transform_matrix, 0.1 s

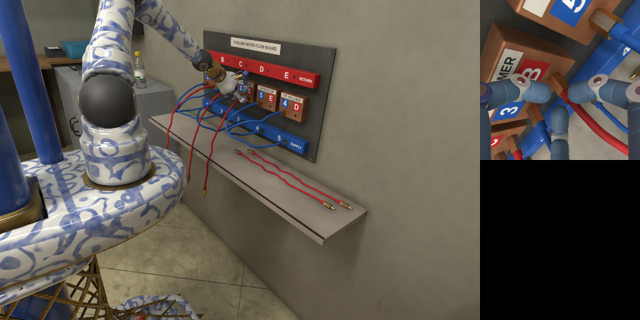R 647 278 1007, 79 2 -61, -61 -5 -79, 18, tips 0 -18 132, 15 8 132, -14 8 132. Base. Camera -85 -627 1314, 56 69 -46, 79 -61 4
matrix: 0.050 -0.610 0.791 0.647 -0.998 -0.052 0.022 0.278 0.028 -0.791 -0.611 1.007; gripper: 0.018; thumb: 0.000 -0.018 0.132; index: 0.015 0.008 0.132; middle: -0.014 0.008 0.132
base: 0.000 0.000 0.000

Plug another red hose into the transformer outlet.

matrix: -0.003 -0.623 0.782 0.632 -1.000 -0.005 -0.007 0.274 0.008 -0.782 -0.623 1.021; gripper: 0.024; thumb: 0.000 -0.019 0.132; index: 0.018 0.011 0.133; middle: -0.017 0.011 0.132
base: 0.000 0.000 -0.001
